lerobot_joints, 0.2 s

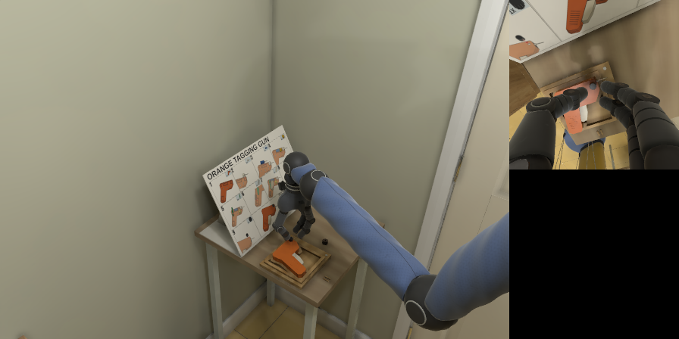R joints 15 11 37 84 0 -103 95, 646 -686 75, 0 0 -100, -68 -73 0, 20, tips 0 -23 177, 15 20 178, -15 20 178. Torso joints 931. Base. Camera 372 378 1056, 30 -78 -56, -94 -35 -1
{"j1.pos": 14.7, "j2.pos": 11.3, "j3.pos": 36.5, "j4.pos": 84.3, "j5.pos": 0.1, "j6.pos": -102.6, "j7.pos": 95.0, "grip.pos": 13, "thumb_x.pos": 0.0, "thumb_y.pos": -22.6, "thumb_z.pos": 176.7, "index_x.pos": 15.2, "index_y.pos": 20.4, "index_z.pos": 178.0, "middle_x.pos": -15.2, "middle_y.pos": 20.2, "middle_z.pos": 177.9, "t1.pos": 931.0, "forward.pos": 0.0, "left.pos": 0.0, "turn_left.pos": 0.0}

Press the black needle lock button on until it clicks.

{"j1.pos": 14.8, "j2.pos": 11.8, "j3.pos": 37.7, "j4.pos": 83.7, "j5.pos": -0.1, "j6.pos": -102.4, "j7.pos": 94.0, "grip.pos": 13, "thumb_x.pos": 0.0, "thumb_y.pos": -23.1, "thumb_z.pos": 176.0, "index_x.pos": 15.2, "index_y.pos": 20.5, "index_z.pos": 178.0, "middle_x.pos": -15.2, "middle_y.pos": 19.9, "middle_z.pos": 178.1, "t1.pos": 931.0, "forward.pos": 0.0, "left.pos": 0.0, "turn_left.pos": 0.0}
